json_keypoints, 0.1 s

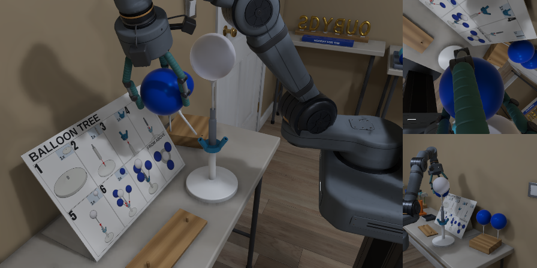R 538 107 1124, -2 -37 -93, 96 -27 8, 107. Base. Camera 247 729 1440, 26 -81 -53, -95 -30 -1
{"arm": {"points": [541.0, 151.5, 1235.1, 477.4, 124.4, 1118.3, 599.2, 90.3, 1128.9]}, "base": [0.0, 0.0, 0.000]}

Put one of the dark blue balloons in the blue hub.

{"arm": {"points": [540.8, 149.8, 1232.3, 477.5, 123.0, 1115.7, 597.7, 89.3, 1125.5]}}
